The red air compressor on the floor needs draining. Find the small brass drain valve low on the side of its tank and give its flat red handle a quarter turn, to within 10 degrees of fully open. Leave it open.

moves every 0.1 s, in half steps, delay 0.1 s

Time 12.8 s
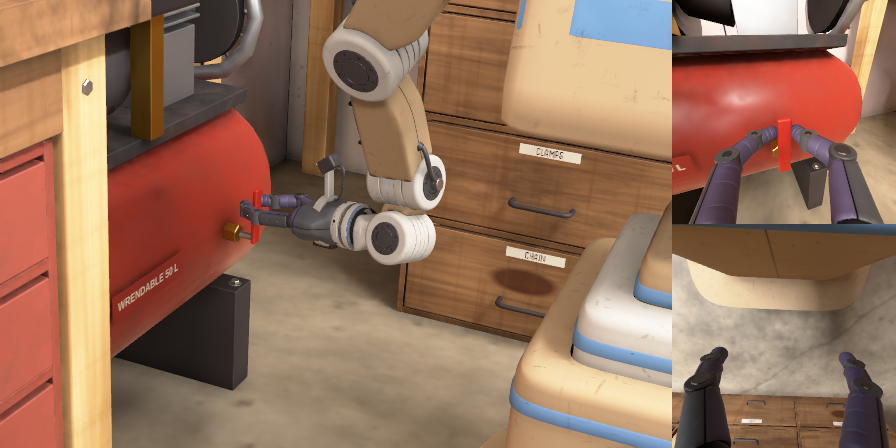C522 R619615525500600500408500539126t500426646i500574647e668532521 L484639601422509562562496579012t500514646i500486646e518571550

hold
L498496495
hold
L500496496500500500500t500493497
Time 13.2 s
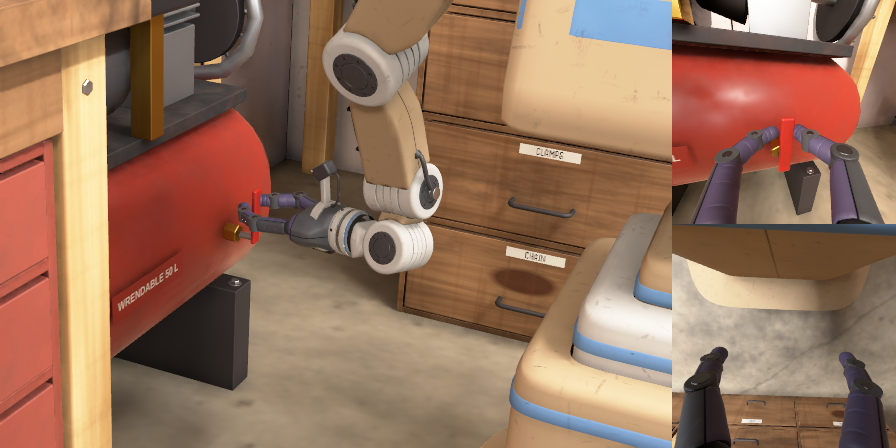C522 R619615525500600500408500539126t500426646i500574647e668532521 L484639600422507562561490578014t500517647i500486646e518572549

Lt500505498i500489501
L504496493t500518498i500477500
L511494487t500528498i500472500
L520494483
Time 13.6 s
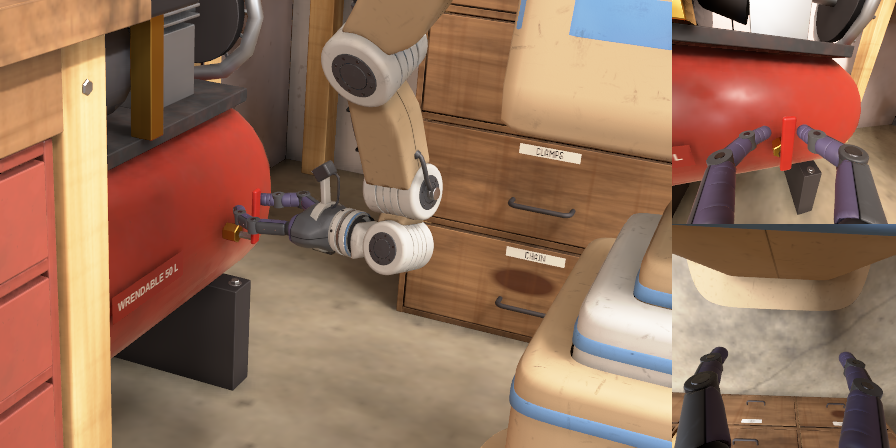C522 R619615525500600500408500539126t500426646i500574647e668532521 L485639599422507562561490578049t500533645i500468647e517572549

L530494479503502499500t500511501
L544496475t500502501
L554498473504504500500
L559500476
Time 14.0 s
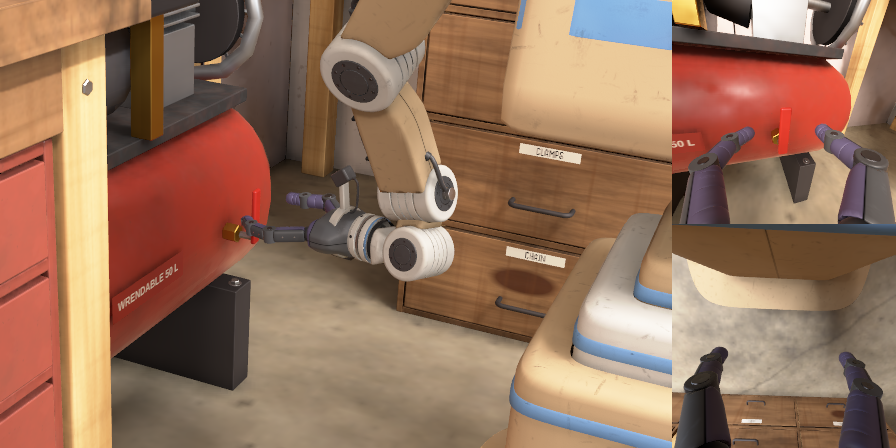C522 R619615525500600500408500539126t500426646i500574647e668532521 L493639595423507563563488577071t500544646i500457647e518573547

L560502479504504500500
L553502484504504500500
L538502490
L518498496502502501500
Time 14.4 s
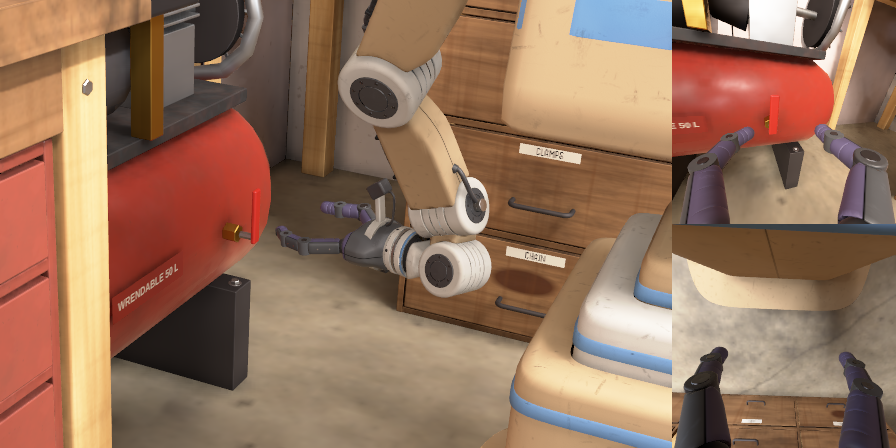C522 R619615525500600500408500539126t500426646i500574647e668532521 L504640591425506565564486575071t500544646i500457646e523577545

hold
hold
hold
hold
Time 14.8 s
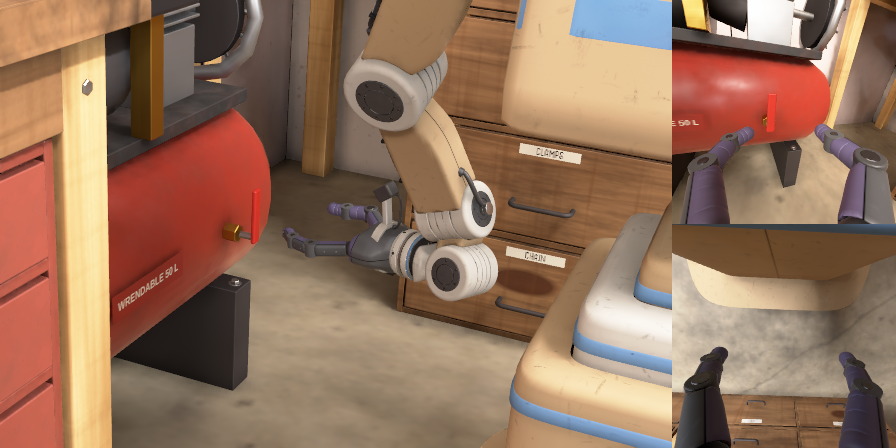C522 R619615525500600500408500539126t500426646i500574647e668532521 L504640591425505566565486575071t500544646i500457646e524577545

hold
hold
hold
hold
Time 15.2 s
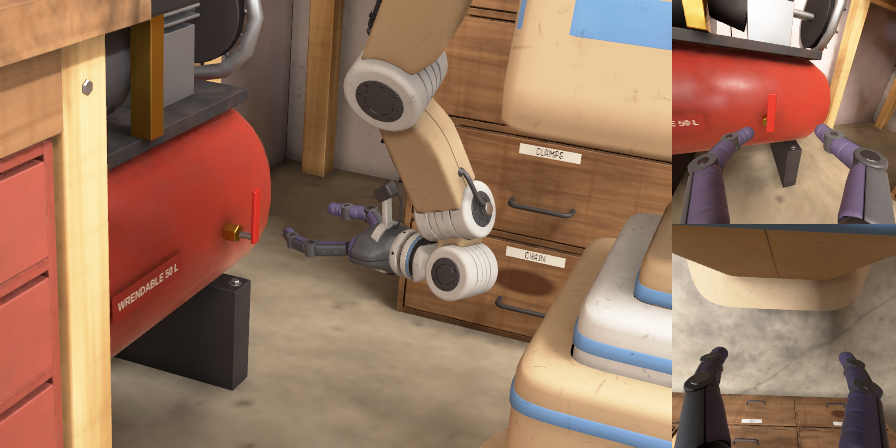C522 R619615525500600500408500539126t500426646i500574647e668532521 L504640591425505566565486575071t500544646i500457646e524577545

hold
hold
hold
hold
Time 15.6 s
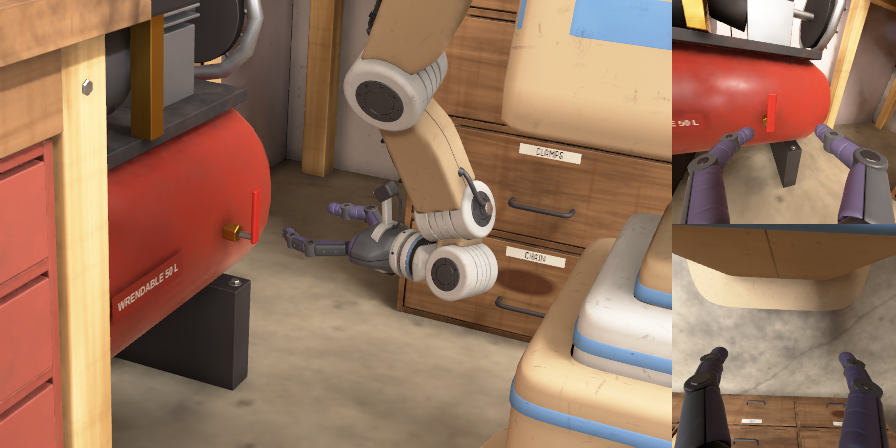C522 R619615525500600500408500539126t500426646i500574647e668532521 L504640591425505566565486575071t500544646i500457646e524577545

hold
hold
hold
hold
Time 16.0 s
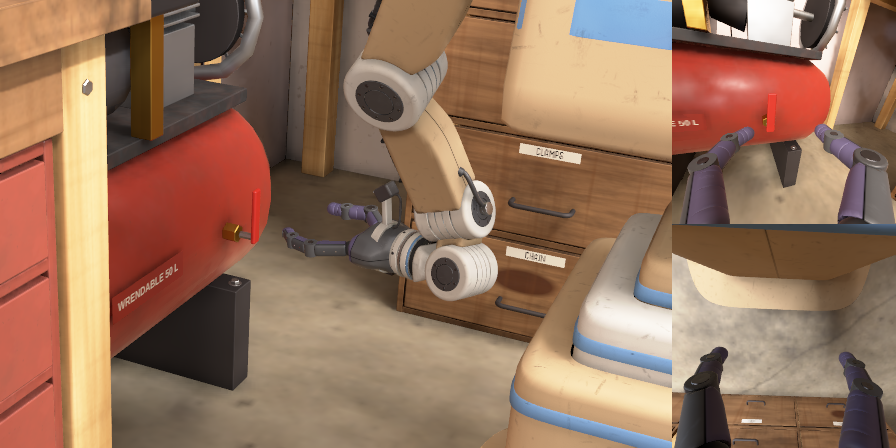C522 R619615525500600500408500539126t500426646i500574647e668532521 L504640591425505566565486575071t500544646i500457646e524577545

done
